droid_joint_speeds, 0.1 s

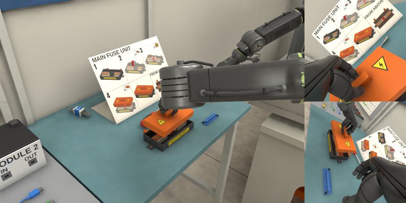R joints 39 91 -71 128 55 -29 23, 384 -307 160, 0 0 -100, 87 50 0, 48, tips 12 9 104, 18 70 105, 3 70 105, -11 70 102, -23 72 92. L joints 76 8 -111 89 28 -62 91, 523 -76 112, 10 1 -99, -96 27 -10, 13, tips 13 -25 104, 17 -51 105, 3 -51 105, -11 -50 102, -24 -47 92. Torso joints 882. Base. Camera 201 678 648, 40 -76 -51, -89 -46 -1

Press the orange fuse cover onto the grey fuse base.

[0.00, 0.01, 0.00, -0.01, 0.02, 0.02, -0.02, 0.40, 0.000, 0.000, 0.000, 0.000, 0.000, 0.000, 0.000, 0.000, 0.000, 0.000, 0.000, 0.000, 0.000, 0.000, 0.000, -0.02, -0.02, 0.01, -0.02, -0.01, -0.01, 0.00, 1.00, 0.000, 0.000, 0.000, 0.000, 0.000, 0.000, 0.000, 0.000, 0.000, 0.000, 0.000, 0.000, 0.000, 0.000, 0.000, 0.000, 0.000, 0.000, 0.00]
